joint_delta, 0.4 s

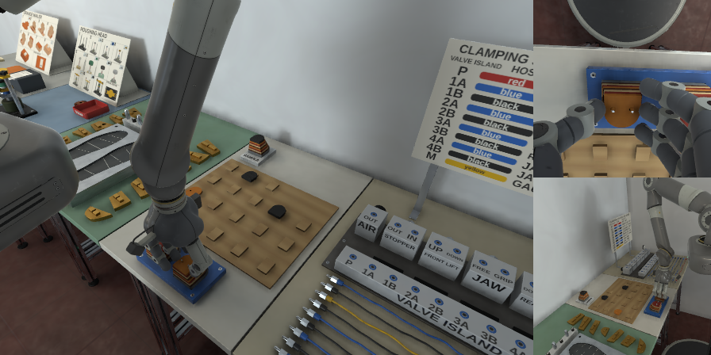R joints 35 60 9 143 20 -29 -114, 291 -88 876, 4 3 -100, 19 98 3, 39, tips 0 -32 176, 30 28 177, 0 30 178, -30 27 177. Torso joints 982. Base. Camera -42 -445 1451, 72 35 -60, 44 -90 1

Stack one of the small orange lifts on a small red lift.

R500500500500500500500508t500495500i500505500m500505500r500505500
